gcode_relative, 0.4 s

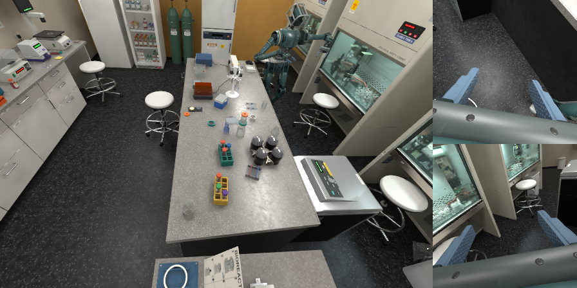R 475 -191 1151, 88 42 -21, 43 -90 -1, 100. L 473 213 1183, 41 -57 -71, -82 -57 -1, 80. Base. Camera 2284 -1808 1989, -63 26 -73, 31 95 7

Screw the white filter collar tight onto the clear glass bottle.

M100 (base) 12.2 -2.0 -0.5
